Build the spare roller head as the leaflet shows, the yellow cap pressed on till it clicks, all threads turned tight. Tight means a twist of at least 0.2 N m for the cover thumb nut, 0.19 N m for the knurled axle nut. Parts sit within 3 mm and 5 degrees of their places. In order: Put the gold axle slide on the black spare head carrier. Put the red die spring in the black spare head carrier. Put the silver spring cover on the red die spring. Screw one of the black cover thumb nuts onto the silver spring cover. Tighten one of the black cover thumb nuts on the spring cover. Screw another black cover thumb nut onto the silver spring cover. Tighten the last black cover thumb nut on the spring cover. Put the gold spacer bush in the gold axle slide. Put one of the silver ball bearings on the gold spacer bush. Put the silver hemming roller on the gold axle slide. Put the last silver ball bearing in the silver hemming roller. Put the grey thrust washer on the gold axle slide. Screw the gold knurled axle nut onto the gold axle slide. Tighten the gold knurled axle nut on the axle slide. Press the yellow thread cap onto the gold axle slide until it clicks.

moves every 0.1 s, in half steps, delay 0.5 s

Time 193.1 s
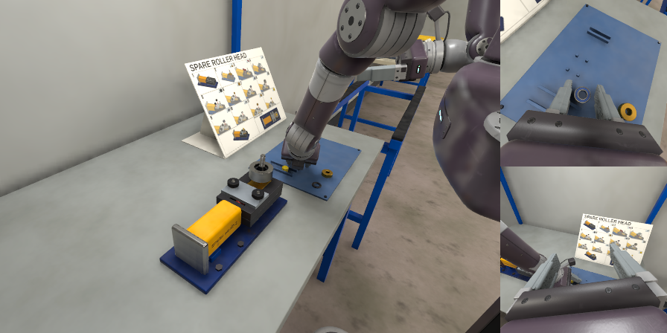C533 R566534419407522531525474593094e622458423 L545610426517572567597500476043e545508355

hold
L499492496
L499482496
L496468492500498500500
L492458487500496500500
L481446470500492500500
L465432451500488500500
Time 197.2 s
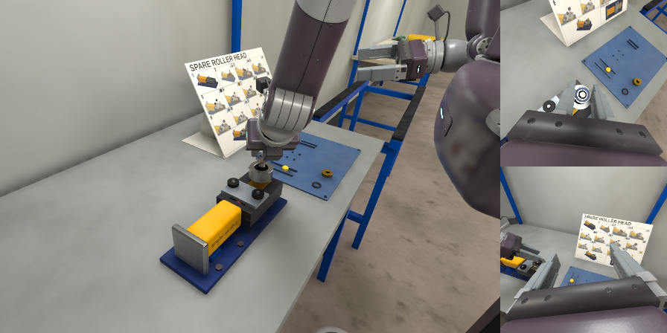C533 R566534419407522531525474593094e622458423 L513579385493572569599500510031e533472328

L501508498
L501510498
L501510496
L501510498
L501510498
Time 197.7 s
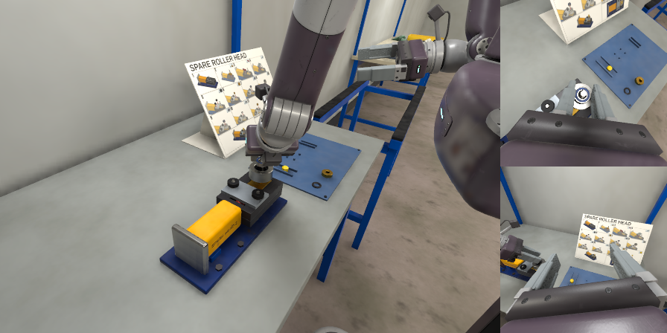C533 R566534419407522531525474593094e622458423 L513582385493572569599500510031e533474328

hold
L501502498
hold
hold
hold
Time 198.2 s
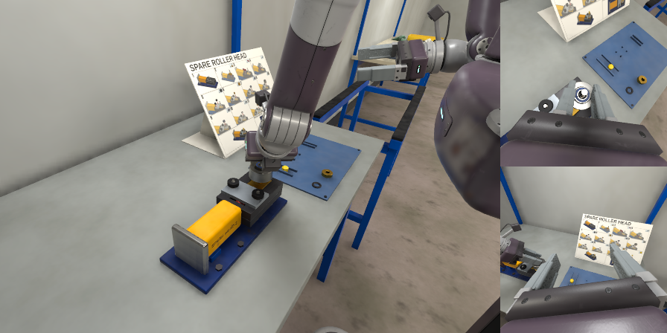C533 R566534419407522531525474593094e622458423 L513585385493572569599500510031e532477329

L501498498
hold
hold
hold
L501498498502500501510
hold
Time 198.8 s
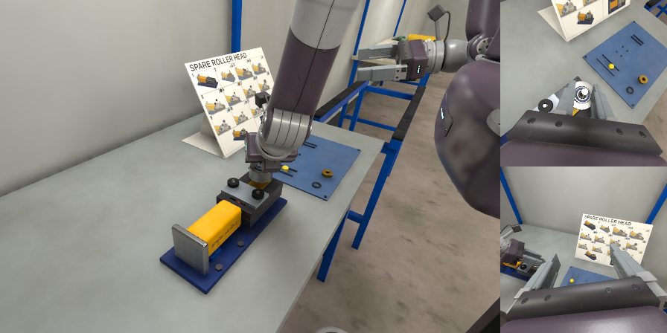C533 R566534419407522531525474593094e622458423 L513585385493572569599500510031e532478329

L499500497500500500500
hold
hold
hold
L500494500
L501478498
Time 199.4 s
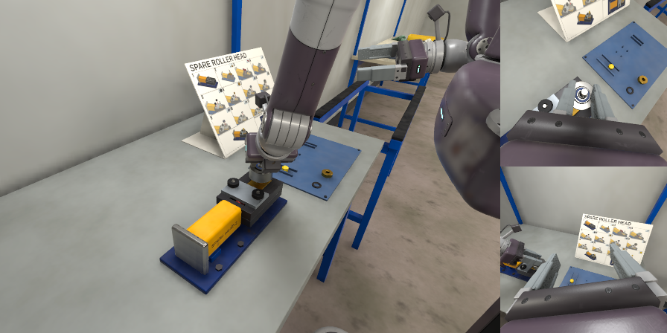C533 R566534419407522531525474593094e622458423 L513585385493572569599500510031e532478329

L503462499
L503452499
L510452502500502500500
L523464508500506500500
Re501500498 L541484517500510500500e510480519
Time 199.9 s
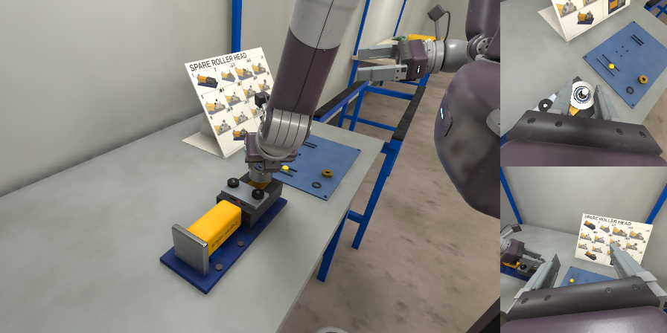C533 R566534419407522531525474593094e622458423 L513585385493572569599500510041e532478329

L566504530498514499500
L584520539498520499500
L593536538498524499500
L593548538500526500500
L589556536500528500500
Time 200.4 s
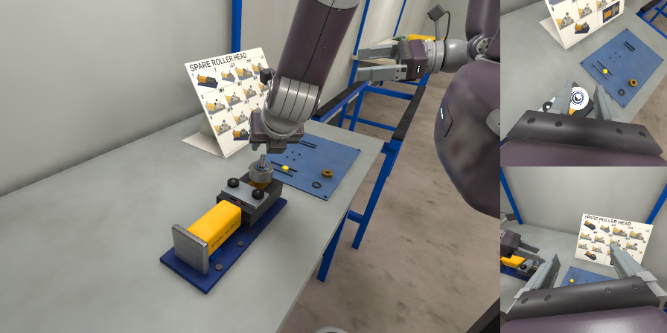C533 R566534419407522531525474593094e622458423 L516574386494572569600500509041e536468327

L583564534498528499500
L573574528498526499500
L558574521500520500500
L535558510500514500500
L516540504
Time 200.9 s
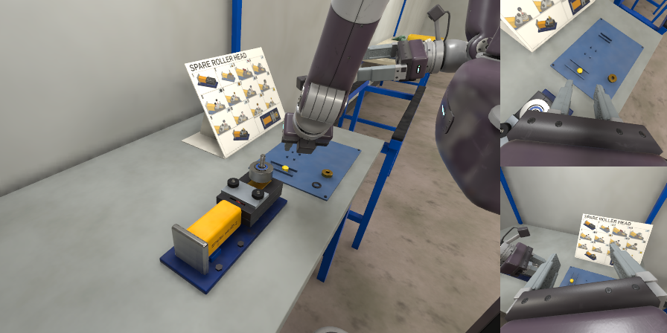C533 R566534419407522531525474593094e622458423 L538582396507573568599501490041e543473337

L505526498503504499500
L501514496
L499506497500500500500
L501502498
L501500498
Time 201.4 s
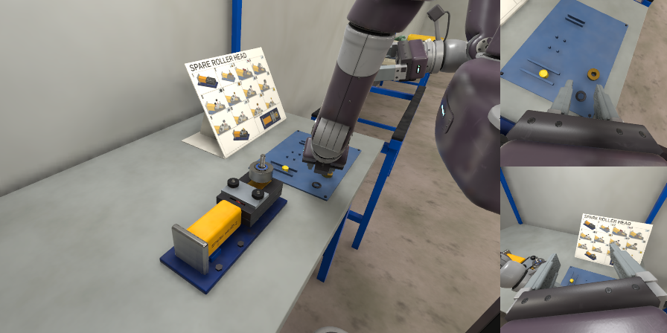C533 R566534420408522531525474593094e622458423 L555600404520575563595500469041e549491347

hold
hold
hold
hold
L501500498500500500497
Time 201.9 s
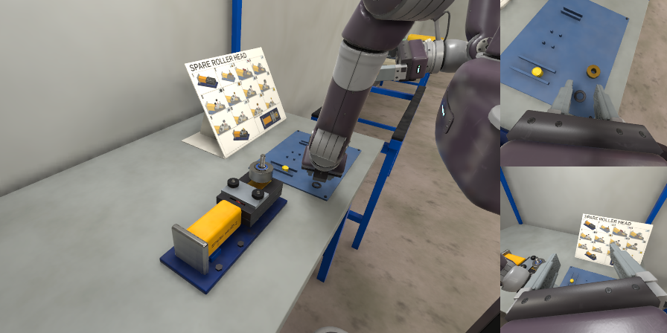C533 R566534419407522531525474593094e622458423 L556605404522574563595500468041e549495348

L499504497
L499508497
L498510499
L498510499
L498508499
L499510497
L499510497
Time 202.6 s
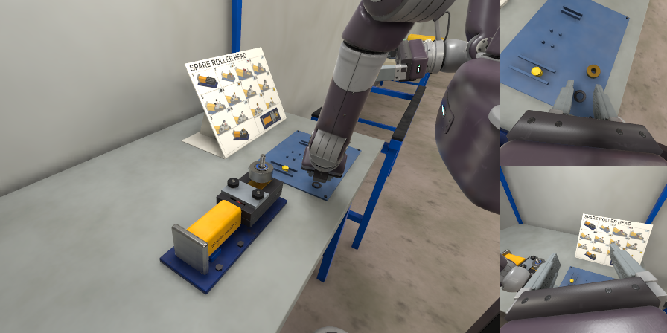C533 R566534419407522531525474593094e622458423 L556605404522574563595500468038e549496348

L499510496
L501508498
L501508498
L499508497
L499504497
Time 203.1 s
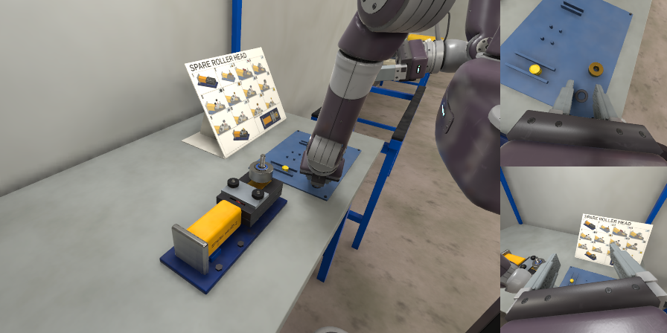C533 R566534419407522531525474593094e622458423 L555609404522574563595500468038e548499349

L501498498
hold
hold
hold
hold
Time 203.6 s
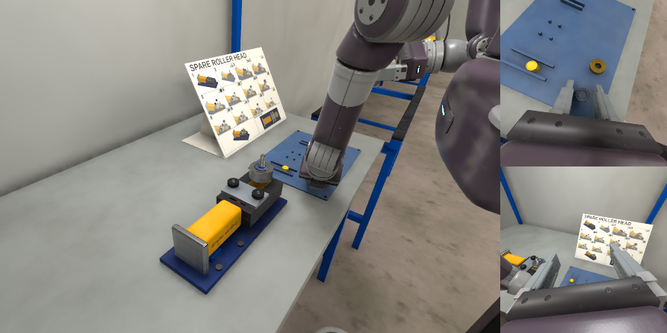C533 R566534419407522531525474593094e622458423 L555611404522574563595500468038e548502349

hold
L499498497500500500478
hold
hold
hold
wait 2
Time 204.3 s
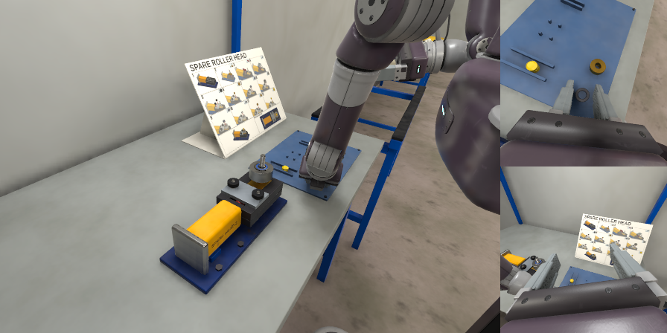C533 R566534419407522531525474593094e622458423 L555611404522574563595500468038e548502349

hold
L501492498
L499482497
L488466491500496500500
L472454483500492500500
L452440474500486500500
L433426467500480500500
L422422463500474500500
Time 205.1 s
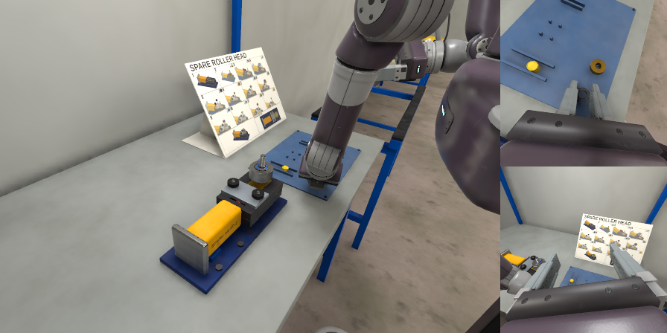C533 R566534419407522531525474593094e622458423 L555611404522574563595500468025e548501349

L417424459500472500500
L413426458500472500500
L413428458500472500500
L415440459500474500500
L420454463500480500500
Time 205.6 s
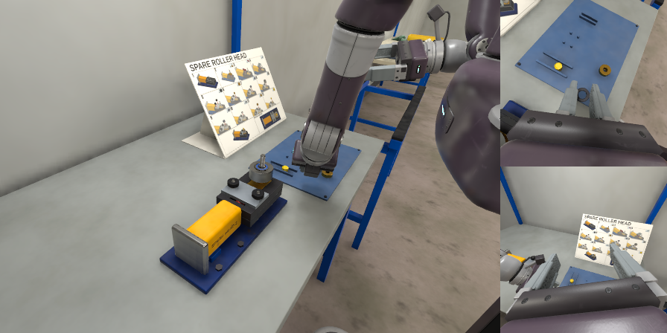C533 R566534419407522531525474593094e622458423 L545596399515574565598500478025e544487343

L442474473500486500500e476476483
L471494485e485494495
L489504496e494506500
L497506497499498502500e497508501
L499504497
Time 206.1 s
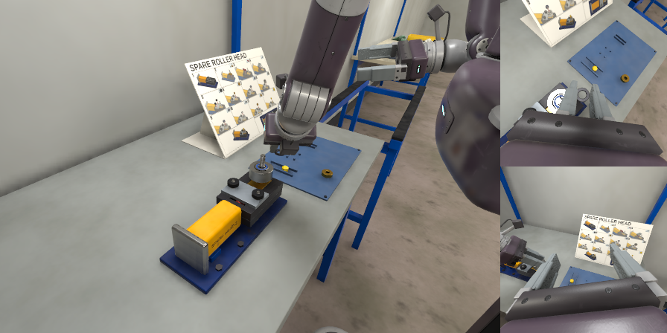C533 R566534419407522531525474593094e622458423 L521577388498574567600500504025e537469331

L501504496
hold
L501500498
hold
hold
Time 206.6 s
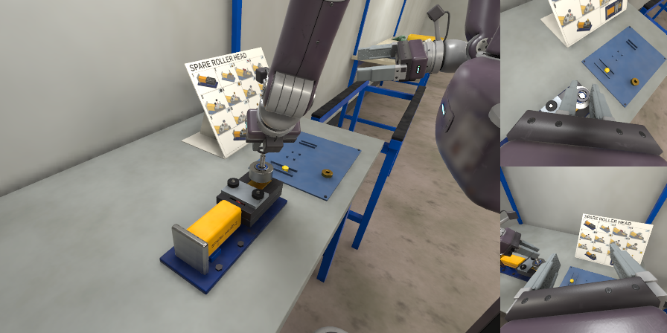C533 R566534419407522531525474593094e622458423 L513575385493574567599500510025e533467329

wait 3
L501500498
L501502498
L501506496
L501508496
L501508498
L501510498
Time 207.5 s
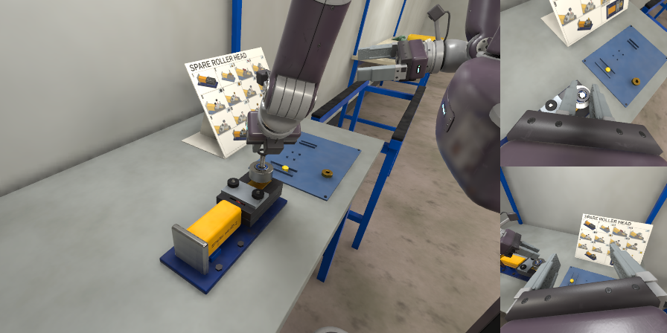C533 R566534419407522531525474593094e622458423 L513576385493574567599500511025e533467329

L501510498
L501510498
L501510498
L501510496
L501508496
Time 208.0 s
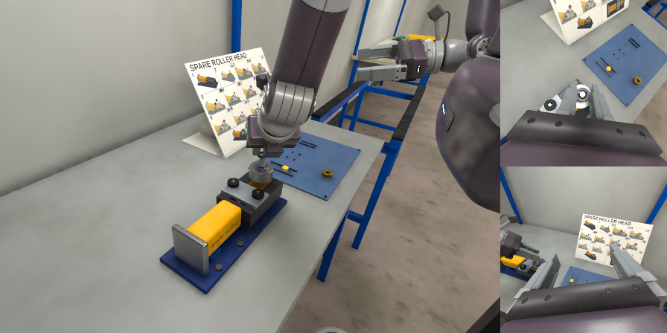C533 R566534419407522531525474593094e622458423 L513578385493574567599500510025e532470330

L501508498
L501510498
L501510498
L499510497
L501510496
